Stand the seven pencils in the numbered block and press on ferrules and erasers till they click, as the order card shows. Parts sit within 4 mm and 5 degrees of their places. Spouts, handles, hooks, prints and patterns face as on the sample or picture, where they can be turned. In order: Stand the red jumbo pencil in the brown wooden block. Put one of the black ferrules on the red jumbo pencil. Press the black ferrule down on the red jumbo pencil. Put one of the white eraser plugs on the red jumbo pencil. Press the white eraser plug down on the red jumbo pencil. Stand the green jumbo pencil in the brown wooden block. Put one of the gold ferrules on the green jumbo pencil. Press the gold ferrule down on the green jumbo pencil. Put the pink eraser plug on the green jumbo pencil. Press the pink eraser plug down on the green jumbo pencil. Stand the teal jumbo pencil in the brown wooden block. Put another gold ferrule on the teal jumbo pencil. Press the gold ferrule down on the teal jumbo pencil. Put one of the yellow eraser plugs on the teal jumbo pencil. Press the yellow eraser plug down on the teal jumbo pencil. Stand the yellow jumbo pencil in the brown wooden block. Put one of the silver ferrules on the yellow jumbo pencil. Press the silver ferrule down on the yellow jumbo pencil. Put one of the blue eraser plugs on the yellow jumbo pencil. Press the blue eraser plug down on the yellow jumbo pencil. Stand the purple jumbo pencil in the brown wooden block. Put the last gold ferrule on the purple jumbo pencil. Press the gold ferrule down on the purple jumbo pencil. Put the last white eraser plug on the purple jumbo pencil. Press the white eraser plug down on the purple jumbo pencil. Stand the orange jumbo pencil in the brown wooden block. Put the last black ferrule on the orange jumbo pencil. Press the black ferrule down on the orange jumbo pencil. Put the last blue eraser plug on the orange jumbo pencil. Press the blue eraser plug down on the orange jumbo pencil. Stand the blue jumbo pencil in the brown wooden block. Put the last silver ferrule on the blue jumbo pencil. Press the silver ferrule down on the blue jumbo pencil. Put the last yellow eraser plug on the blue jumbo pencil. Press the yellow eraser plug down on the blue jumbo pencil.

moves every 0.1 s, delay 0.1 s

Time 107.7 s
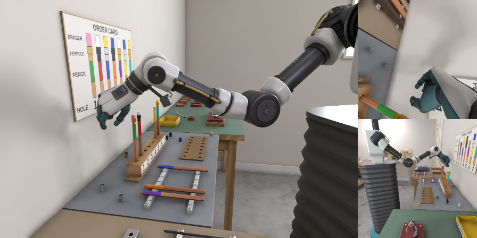C515 R447551415463579550426508434011t515528624i515566626m506543574r490540566l479539560e555536410

R495544473494494500500
R496546476494494500500
R497544480495495499500
R499535487497497500500
R501522494
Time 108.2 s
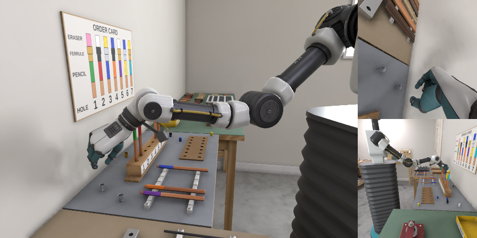C515 R444576400461584537434502425011t515528624i515566626m506543574r490540566l479539560e556535408

R502510498499499500500
R501502499
hold
hold
R501505500
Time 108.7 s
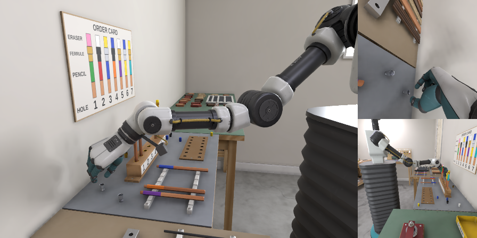C515 R443582399460585535435500424011t515528624i515566626m506543574r490540566l479539560e555535408

R500512501
R500514501
R501511500500500501500t500505500i501494500
R502507499
Rt500505500i501493500
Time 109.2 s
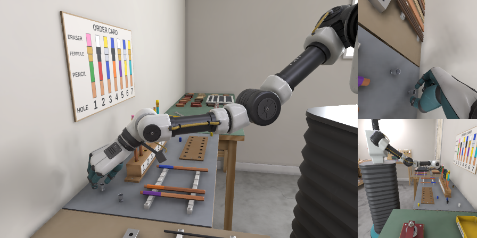C515 R443588399460585534435500424010t515529624i515565626m506543574r490540566l479539560e555534408

Rt499505500i500493500
R501498499t500505500i500495500
Rt500503499i500496498m500500499r500500499l500500499
Rm500500498r500500498l500500498
R502497499m500500497r500500497
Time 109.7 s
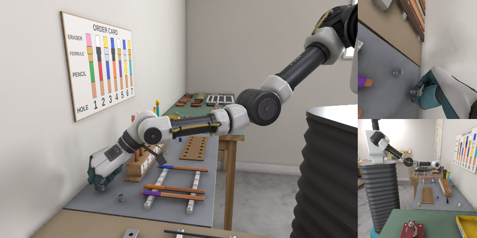C515 R443589399460585534435500424003t515533625i516559627m506543574r490540566l479539560e554534408

R502488499m500500497l500500498
R501478500500501500500
R501467507501503500500
R501458514501505500500
R502453522500508499500
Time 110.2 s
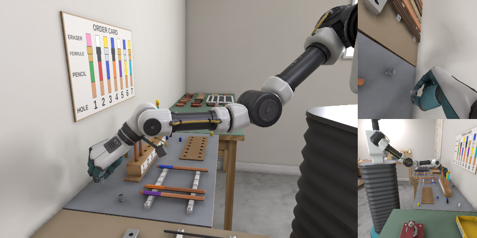C515 R443581400460585535433500425003t515533625i516559625m506544571r490540563l479539557e556535408

R504451526500510499500
R505452530500511499500
R507454532501511499500
R509457536500512499500
R511462540500512500500
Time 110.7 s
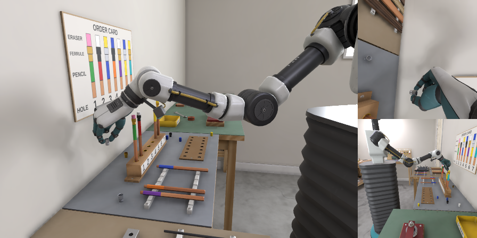C515 R445557415468585542421501438003t515533625i516559625m506544571r490540563l479539557e554535413

R516470543500513500500
R521477544500513500500
R523480546500513500500
R525483547501513500500
R526484547501513500500
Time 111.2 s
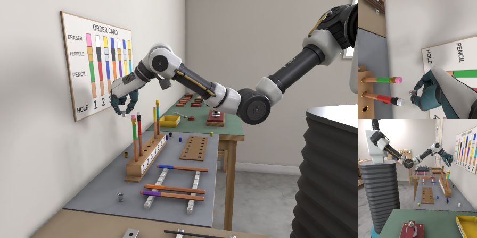C515 R454542439479585547409500458003t515533625i516559625m506544571r490540563l479539557e555537425

R526485546501513500500
R526485546501514500500
R525487544500513500500
R523492540500512500500
R521497534501510500500
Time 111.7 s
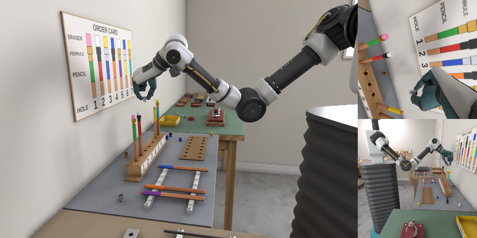C515 R468535465490585552402500482003t515533625i516559625m506544571r490540563l479539557e559540444

R514505522501507500500
R507510510501504500500
R503508502
hold
hold
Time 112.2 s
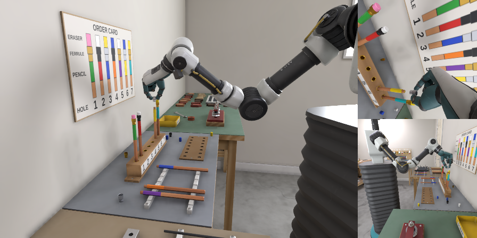C515 R475538475496585553400500493003t515533625i516559625m506544571r490540563l479539557e565541453

hold
R502504500
R502510499
R502511499
R501507498
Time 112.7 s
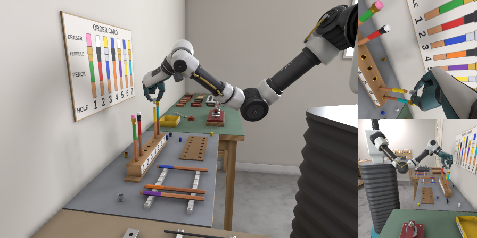C515 R475541476496585553400500493003t515533625i516559625m506544571r490540563l479539557e566542454

R501506498
R501505499
R501502499
hold
hold
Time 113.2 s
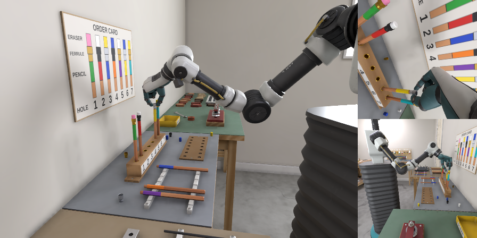C515 R475545475496584553400500493003t515533625i516559625m506544571r490540563l479539557e568544453

R502499499t500502500i500499500
Rt499500500i500499500
Rt500498500i500502500
Rt500497500i500503500
R502495499499500500500
R502492500498500500500m500500501
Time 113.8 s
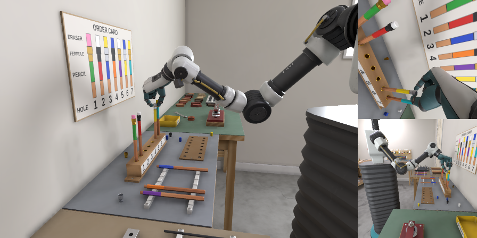C515 R475545475496584553400500493006t514531625i516560625m506544571r490540563l479539557e568544453

R501489501494500500500i499502500m500500502r500500502l500500501
R501488501489500499500t500501500l500500502
R500490503484500499500m500500502
R499492504482500499500t501507500i501494500r500500501l500500502
R500495503484500499500i501494500m500500501
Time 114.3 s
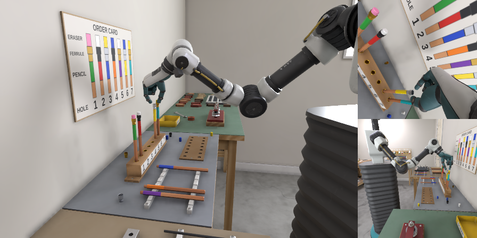C515 R475542476497592540400500493008t515530625i515563626m506544573r490540565l478539559e567539461

R501497501487500499500t500507500i501494500
R501499500489500499500t500506500i501494500
R501498500489500499500t500506500i501494500
R501499501486500499500t500503499
R501499502484500500500t500507498i501493498m500500499r500500499l501500499
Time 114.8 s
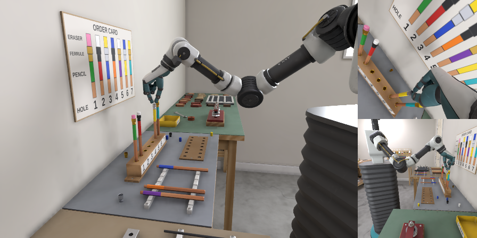C515 R475541476499599516400501493000t515540625i517554626m506544574r490540566l478539560e568532472

R501499502489500500500t500509497i501491497m500500497r500500497l501500497
R501500501t500506498i500495498
R501504498m500500497r500500497l500500497
R501509498m500500497r500501498
R501515498t501507498i501493498m500500497l500501498
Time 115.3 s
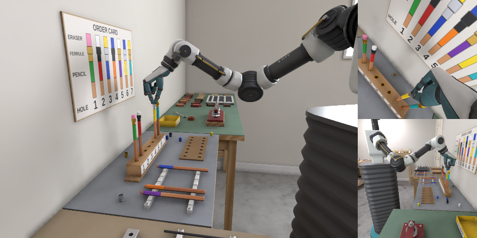C515 R475543477500600500400500493000t515542624i516552626m506544571r490540563l479539557e571529478

R501522500t501508498i501492498m500500497r500501498l500501498
R501526500m500500497r499500497l500501498
R501528500r499500497l500501498
R499521500t502507498m500501498r500501498
R499514500
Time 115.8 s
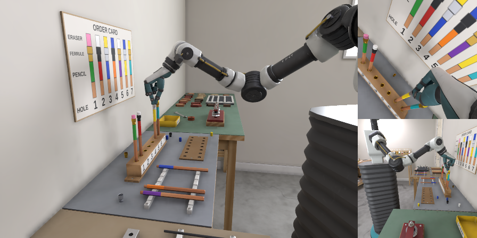C515 R475543476496600501400496493000t513544624i516552626m506544566r490541559l478541554e572530478

R499513499t502506499i501493498r500501499
Rt502506499i501494498m500500501r500500501
R502513498m500499502l500499501
Rr500499502
R501511499t502504498i501494498m500499502r500499502l501499502
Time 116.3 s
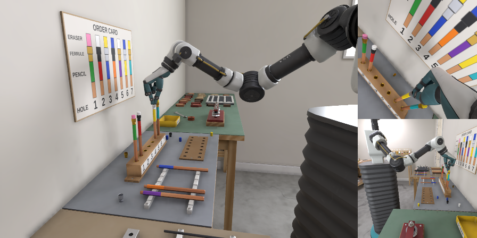C515 R474543477498600501400498493000t513543624i516552626m506544566r490542559l478541553e571529478

R500504499t502504499m500500502r500499502l501499502
R501495499m500500503r500500502
R505488500500503499500t502502500i500498500m500500503r500500502l500500502
R512484502501507500500t502503499i500501500m500500503r500500502l500500502
R522488505502511499500t501500500i499504501r500500502
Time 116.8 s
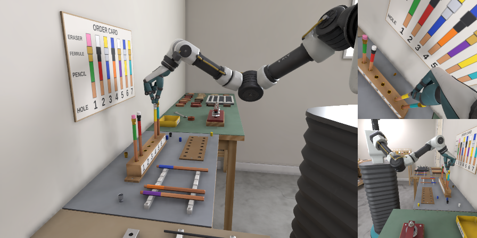C515 R475541477500600500400500494000t514540625i517550625m506543570r490541562l479540556e571528479

R529496508502515498500t501493500i499510501m500500503r500500502l500500502
R530505510502517498500t501489499i498517501r500500502
R528513512501517498500t501490499i499513500m500500502r500500502l500500502
R524522514501518498500i499507498
R519530517501518499500
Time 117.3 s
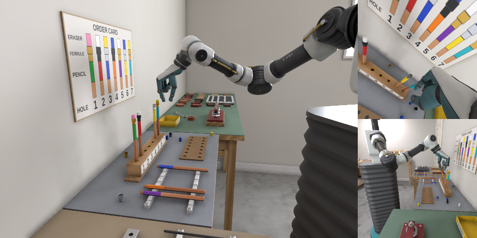C515 R489542482503600503402502521007t515531625i515563627m506543574r490541565l478540559e585523492

R514538519500517500500
R511542520499517501500i500501500
R511544520499516502500
R512543520500515502500
R512542517500514502500
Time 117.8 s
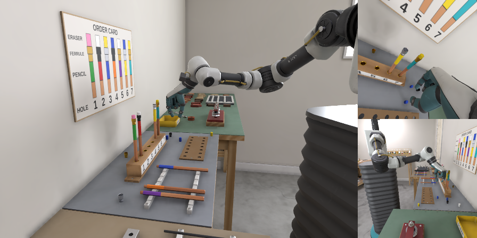C515 R497563493503600501414502551011t515529624i515565625m506544574r490541566l478539559e596524495

R511538514500512503500
R508530508500507502500
R504520503500503501500
R502510500
R500502499
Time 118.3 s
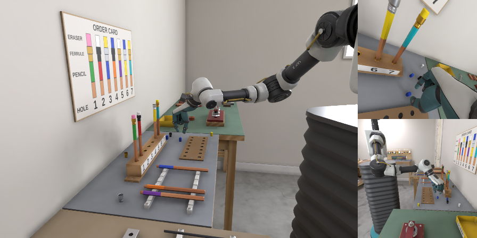C515 R501581499500600500424500565011t515529624i515565625m506544574r490541566l478539559e602533490

hold
hold
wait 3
R499498499
hold
R500499499
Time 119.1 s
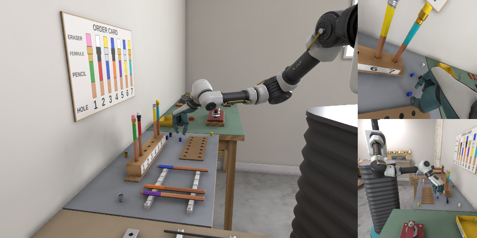C515 R501582499500600500424500565011t515529624i515565625m506544574r490541566l478539559e602534489

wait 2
R499506499
R499513499
R499515499
R500512499t500505500i500496500
R500508499
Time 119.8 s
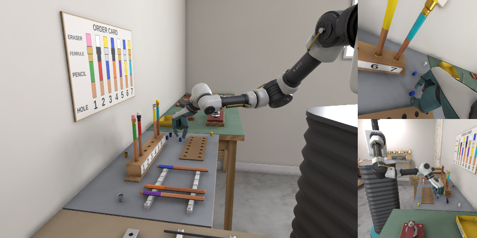C515 R501587500500600500424500565011t515529624i515565625m506544574r490541566l478539559e601538486

Rt500505500i500495500
Rt500505500i501495500
Rt500504500i501495500
Rt500504500i501495500
Rt500502499i500497499m500500499l501500499
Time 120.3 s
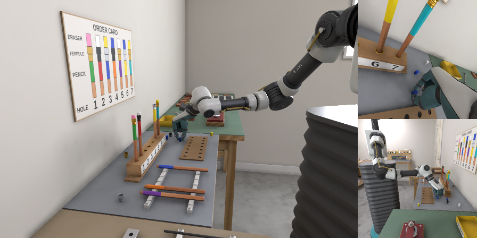C515 R501589500500600500424500565002t515535625i516559626m506544574r490541566l478539559e601540484

R501497499m500500498r500500498
R501490499m500500497l500500498
R499481499i500499499r500500498l500500498
R495472497500497498500
R490466495500493495500
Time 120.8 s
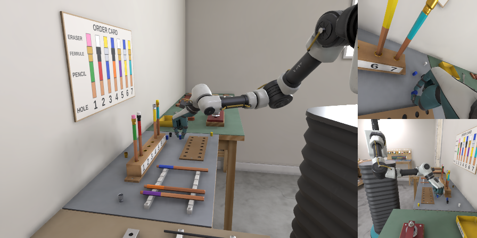C515 R500586500500600500424500565002t515534624i516558625m506544572r490541564l479540558e601537486

R485460493501489493500
R483456492501487491500
R483453491500485491500
R484452491500484491500
R487453491500484492500
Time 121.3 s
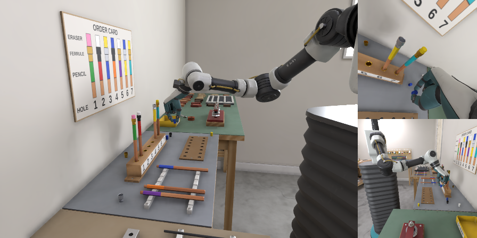C515 R493564496512599502413510549002t515535624i516559625m506544571r490541563l479539557e588531488

R488453490499483494500
R489456488499482496500
R490461486499482498500
R490468483498482501500
R489475482497483503500
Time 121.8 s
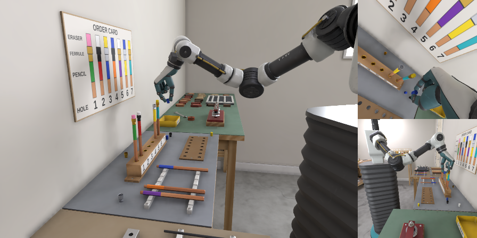C515 R487541491521598507404519519002t515535624i516559625m506544571r490541563l479539557e572525482

R488481481496483504500
R487487481496484505500
R488490482496484507500
R489493483495484508500
R490496486495486508500
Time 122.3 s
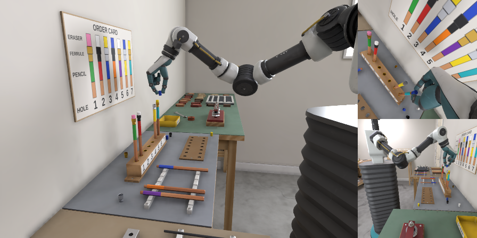C515 R479533482511599505402511486002t515535624i516559625m506544571r490541563l479539557e566522479

R492501488496488507500
R495506491497492505500
R498510495498495502500
R500506497t501503500i500498500m500500499r500500499
R501501498
